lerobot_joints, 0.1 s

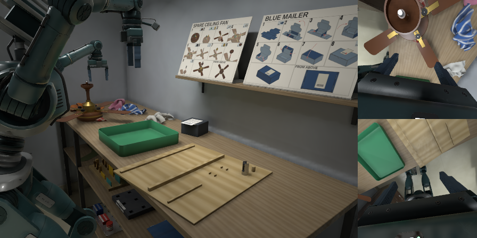R joints 150 20 -121 84 -35 95 -130, 404 -99 424, 0 0 -100, 0 -100 0, 110. L joints 145 82 -121 61 84 -113 -103, 337 666 286, 0 0 -100, 98 20 0, 95. Torso joints 358. Base. Camera 196 -1061 477, 36 89 -26, 93 -37 1
{"right_j1.pos": 150.5, "right_j2.pos": 20.2, "right_j3.pos": -120.8, "right_j4.pos": 83.8, "right_j5.pos": -35.4, "right_j6.pos": 95.4, "right_j7.pos": -129.8, "right_grip.pos": 100, "left_j1.pos": 144.7, "left_j2.pos": 81.9, "left_j3.pos": -121.2, "left_j4.pos": 60.7, "left_j5.pos": 84.3, "left_j6.pos": -113.2, "left_j7.pos": -102.6, "left_grip.pos": 86, "t1.pos": 358.3, "forward.pos": 0.0, "left.pos": 0.0, "turn_left.pos": 0.0}

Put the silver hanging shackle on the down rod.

{"right_j1.pos": 150.6, "right_j2.pos": 20.3, "right_j3.pos": -120.7, "right_j4.pos": 83.9, "right_j5.pos": -35.4, "right_j6.pos": 95.4, "right_j7.pos": -129.8, "right_grip.pos": 100, "left_j1.pos": 144.8, "left_j2.pos": 82.0, "left_j3.pos": -121.1, "left_j4.pos": 60.8, "left_j5.pos": 84.2, "left_j6.pos": -113.3, "left_j7.pos": -102.6, "left_grip.pos": 86, "t1.pos": 358.4, "forward.pos": 10.7, "left.pos": -29.8, "turn_left.pos": -2.1}
